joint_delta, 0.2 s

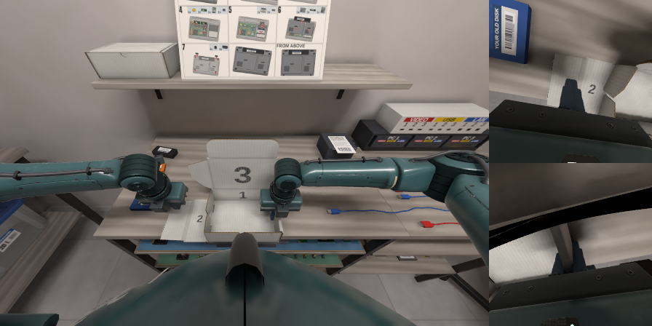R joints 74 35 -98 114 70 -80 83, 365 -100 816, 1 0 -100, 0 -100 0, 9. L joints 84 59 -103 130 63 -74 75, 376 212 863, 22 -1 -98, -1 -100 1, 0. Torso joints 383. Base. Head 0 45. Camera 110 1 1314, 71 0 -71, 0 -100 0

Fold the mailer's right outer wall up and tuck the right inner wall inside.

R498501499497502501499491 L498546481432592515370501 B500500500 E500500
